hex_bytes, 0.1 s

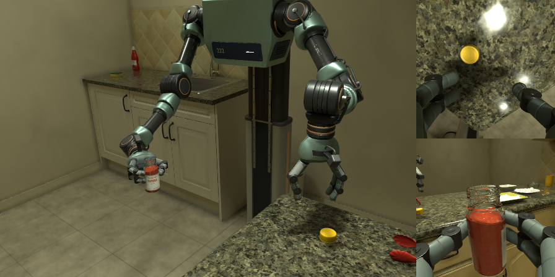R -184 445 907, 41 0 -91, -91 0 -41, 35, tips 0 -25 144, 12 26 146, -12 27 146. L 232 429 733, -2 100 1, -99 -2 -11, 64, tips 0 41 146, 12 -40 147, -12 -40 147. Camera 548, -2 35 93, 100 5 0

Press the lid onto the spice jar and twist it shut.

800800800800800800D788008008008008008008008008008237AC8718078147DF7CF800800800800800800800800800
